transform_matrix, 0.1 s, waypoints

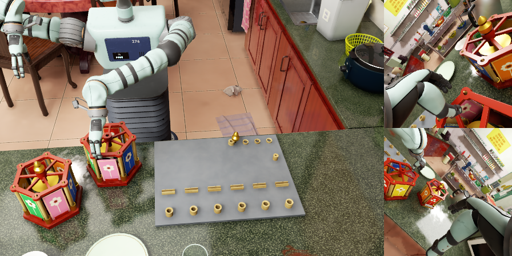R 387 -340 354, 0 0 -100, 100 0 0, 81, tips 13 -10 103, 18 89 104, 3 90 105. L 645 -85 183, 0 0 -100, -100 0 0, 38, tips 13 -14 104, 18 -64 105, 3 -64 105. Base. Camera 1476 159 1036, -73 6 -68, 8 100 0
right matrix: -0.001 1.000 -0.001 0.387 1.000 0.001 -0.002 -0.340 -0.002 -0.001 -1.000 0.354; gripper: 0.081; thumb: 0.013 -0.010 0.103; index: 0.018 0.089 0.104; middle: 0.003 0.090 0.105
left matrix: 0.003 -1.000 0.002 0.645 -1.000 -0.003 0.002 -0.085 -0.002 -0.002 -1.000 0.183; gripper: 0.038; thumb: 0.013 -0.014 0.104; index: 0.018 -0.064 0.105; middle: 0.003 -0.064 0.105
base: 0.000 0.000 0.000

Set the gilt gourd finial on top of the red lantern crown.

right matrix: 0.000 1.000 -0.001 0.387 1.000 0.000 -0.001 -0.340 -0.001 -0.001 -1.000 0.354
left matrix: 0.004 -1.000 0.003 0.645 -1.000 -0.004 0.001 -0.086 -0.001 -0.003 -1.000 0.182; index: 0.018 -0.065 0.105; middle: 0.003 -0.065 0.105
